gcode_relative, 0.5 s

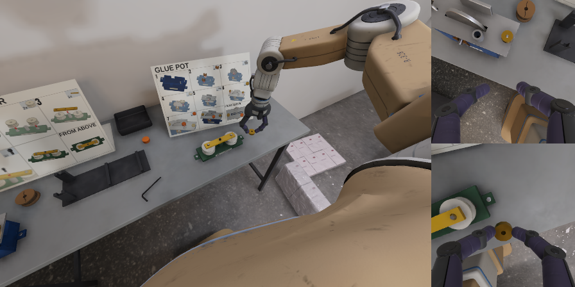R 412 -387 927, 1 0 -100, -41 -91 0, 21, tips 0 -18 145, 0 19 146. L 350 431 1021, 32 14 -94, 41 -91 0, 36, tips 0 27 146, 0 -26 146. Base. Head -29 53. Camera 82 -36 1441, 53 -29 -80, -48 -88 0

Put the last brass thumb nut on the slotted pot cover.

T1 G91 G1 X-9.2 Y107.5 Z33.4 A-0.3 B-0.2 C18.7 S6.4
T2 G91 G1 X0.1 Y0.8 Z-0.4 A0.0 B0.0 C0.0 S36.5
